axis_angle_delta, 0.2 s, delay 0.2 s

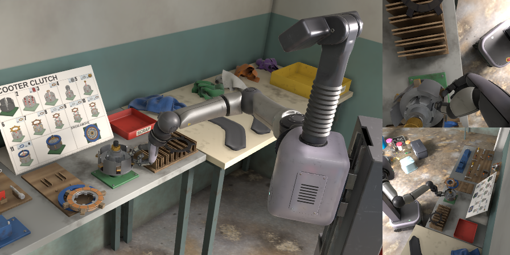R 575 -262 92, 90 -3 -43, -43 1 -90, 5, tips 12 27 104, 13 53 103, 6 36 61, -8 34 55. Base. Camera 219 1015 919, 12 -88 -47, -98 -18 10

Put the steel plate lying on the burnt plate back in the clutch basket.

position: -3.3 0.1 1.0; rotation: 0.08 1.00 0.00 4.3; gripper: 0.5; thumb: 0.0 0.0 0.0; index: -0.1 0.0 0.2; middle: -0.1 0.0 0.2; ring: 0.0 0.0 0.0
base: 0.0 0.0 0.0
